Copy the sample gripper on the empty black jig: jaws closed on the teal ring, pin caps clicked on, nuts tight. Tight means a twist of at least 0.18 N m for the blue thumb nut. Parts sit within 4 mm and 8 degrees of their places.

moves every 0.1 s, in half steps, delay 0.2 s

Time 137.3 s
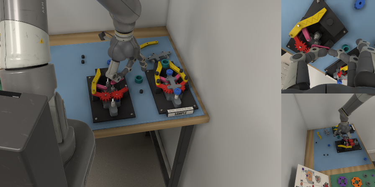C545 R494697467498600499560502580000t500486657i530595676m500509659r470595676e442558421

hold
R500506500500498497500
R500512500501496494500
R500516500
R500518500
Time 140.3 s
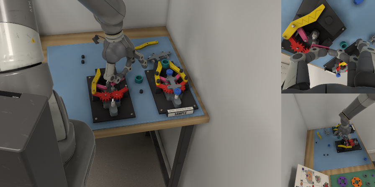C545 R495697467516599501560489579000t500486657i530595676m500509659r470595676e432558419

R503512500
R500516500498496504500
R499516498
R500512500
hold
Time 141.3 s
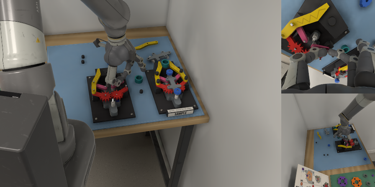C545 R494701467511599500556494583000t500486657i530595676m500509659r470595676e437560422

Rt500497500m500502499
Rt500496500m500503499
Rt500495500i500508496m500506499r500509496
Ri500517491m500505500r500517491
Rt500499501i500522486r500517490
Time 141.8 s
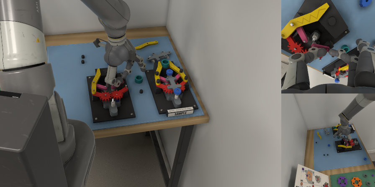C545 R494701467511599500556494583007t500482657i530595676m500513659r470595676e437560422

Ri500519487r500516489
R500496500i500512490r500514490
R500480500i500507494r500511492e491492489
R500452500i500503497e485480471
R504444512500494500500t500494500i500503497m500506501r500502498
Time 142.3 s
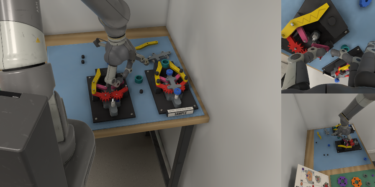C545 R495700467511599500555494583013t500481658i530621660m500517660r470620661e437559422

R511458534500482500500r500502498
R522476564500468503500m500505500
R531492590498456504500i500503497
R535498604498448504500i500503497
R537500610499444506500i500503497
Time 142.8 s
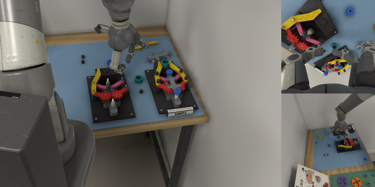C545 R498689477510600502540494592024t500475658i530618663m500522660r470622659e438557419

R537500610499442506500r500503497e554552560
R537500610498444504500i500505496
R534500610498446504500
R535500607500448503500
R534506597500452503500i500505496r500504496
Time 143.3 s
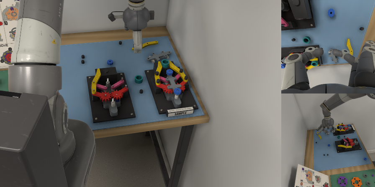C545 R508689508504600502487498599025t500474658i530617663m500523660r470622659e452570435

R528520585500458503500i500505496
R523530573501462502500
R521540567501466502500
R518560557500472500500
R513570540500480500500i500502498
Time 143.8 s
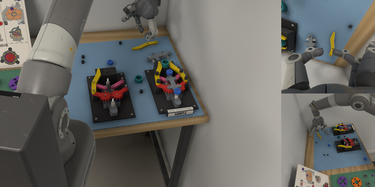C545 R515693530501600500450500587025t500474658i530623658m500523660r470622659e468592448

R504548522
R502518506
R500504500i500503497
hold
hold
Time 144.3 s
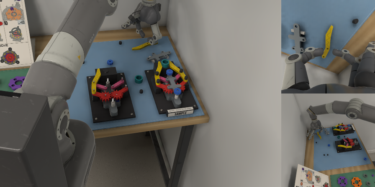C545 R518705538500600500437500578025t500474658i530623659m500523660r470622659e476611453

hold
hold
hold
R500512500
R500524500
R500536500
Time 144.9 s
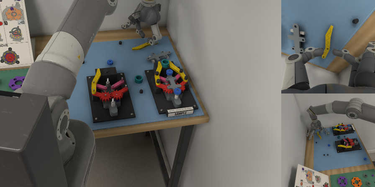C545 R518705539500600500438500578025t500474658i530623659m500523660r470622659e476611453

R500538500
R499524498
R498508501
hold
hold
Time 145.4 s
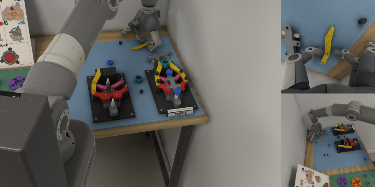C545 R518713539500600500438500578025t500474658i530622659m500523660r470622659e476615454

Rt500504500i500502498m500496500r500503498
Rt500505500m500495500
hold
Rt500504500m500495500
Rt500503500m500495500
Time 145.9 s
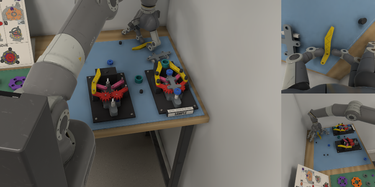C545 R518713539500600500438500578019t500477658i530622660m500519660r470624658e476615454

Rt500503500m500495500
Rt500504500m500499500
Rt500500499m500498499r500499501
R500502500t500502498i500500499m500495497r500495505
Rt500504497i500496504m500491495r500493506
R500498500i500493506r500493506
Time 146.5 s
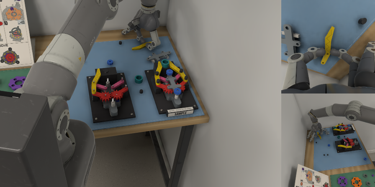C545 R518713539500600500438500578012t500480658i530621660m500515660r470624657e476615454

R500484500t500505498i500493505m500492497r500492506
R500472500i500494504m500493497r500492506
R500468500i500495504r500492506
R500474500i500494504r500492505
R502486499498500501500
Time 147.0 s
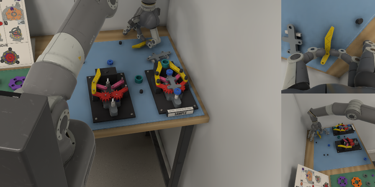C545 R518709539500600500437500578009t500481657i530611668m500513659r470613667e476613454

Rt500506497i500497502m500492496r500496502
Ri500497501r500494503
Ri500497501m500491496r500493503
R498498497t500506497i500497502r500493503
R495486486500508500500i500494503r500494503
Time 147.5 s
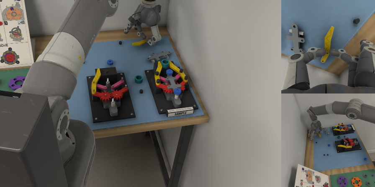C545 R518707539500600500437500578009t500481658i530605672m500513659r470603672e476612453

R490470475500516500500e470444488
R482452453500528497500i500497501r500497502
R476442436499540498500i500497501
R473444422499548498500
R469464410498556497500i500496501
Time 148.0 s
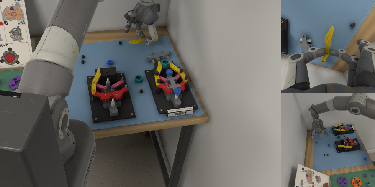C545 R516701533500600500448500585009t500481658i530598675m500513660r470596676e470600451

R463482400496562498500
R460492392496566498500e433436458
R460498389496568498500
R460500389493568498500
R461500391492568499500
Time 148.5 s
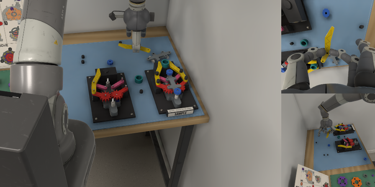C545 R506692504502600499507501600009t500481658i530594676m500513660r470595677e453575439

R461500391494568499500
R462500395494564499500e454466460
R468500413496554501500e461478469
R478504439496538501500
R490510467496520501500
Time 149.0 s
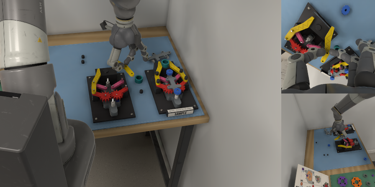C545 R495692475501600495565503576009t500481658i530594676m500513660r470595677e439563426

R498512491
R500510500
hold
hold
hold
